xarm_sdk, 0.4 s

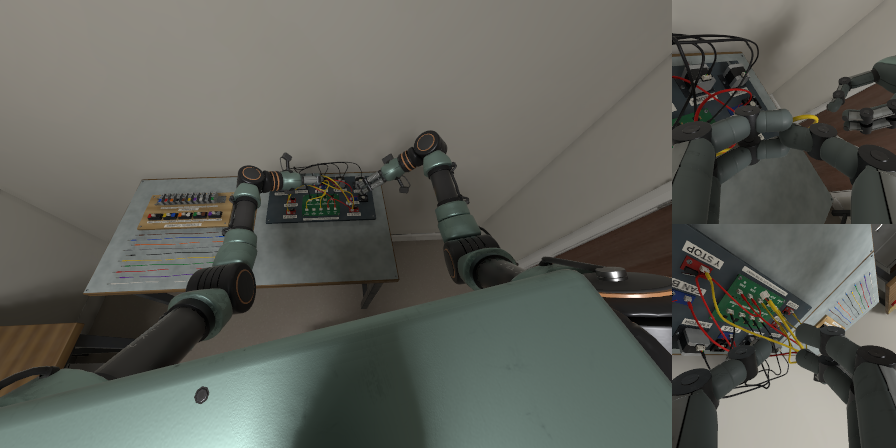R 580 -216 222, 15 69 -71, -59 63 50, 19, tips 0 -19 145, 12 17 146, -12 17 147. L 640 -81 232, 22 -89 -40, -66 -44 61, 0, tips 0 5 130, 12 -3 131, -12 -3 131. Base. Camera 122 -17 812, 49 -11 -86, -22 -98 0
right.set_servo_cartesian([580.2, -216.4, 222.4, 144.7, 30.1, -156.5])
right.set_gripper_position(127)
right.move_thumb(0.0, -18.8, 145.3)
right.move_index(11.5, 17.2, 146.4)
right.move_middle(-11.5, 17.0, 146.5)
left.set_servo_cartesian([640.0, -80.9, 231.6, 123.5, -43.0, -10.1])
left.set_gripper_position(0)
left.move_thumb(0.0, 5.4, 129.7)
left.move_index(11.5, -2.6, 130.5)
left.move_middle(-11.5, -2.8, 130.9)
base.move(0.0, 0.0, 0.0)

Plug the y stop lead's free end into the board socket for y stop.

right.set_servo_cartesian([579.7, -216.0, 222.7, 144.7, 30.2, -156.5])
right.set_gripper_position(128)
right.move_thumb(0.0, -18.7, 145.4)
right.move_index(11.5, 17.1, 146.4)
right.move_middle(-11.5, 16.7, 146.7)
left.set_servo_cartesian([656.8, -95.0, 232.8, 123.5, -43.0, -10.1])
left.move_thumb(0.0, -8.8, 118.4)
left.move_index(11.5, 9.2, 122.5)
left.move_middle(-11.5, 9.2, 121.8)
base.move(-16.8, 13.4, 0.0)
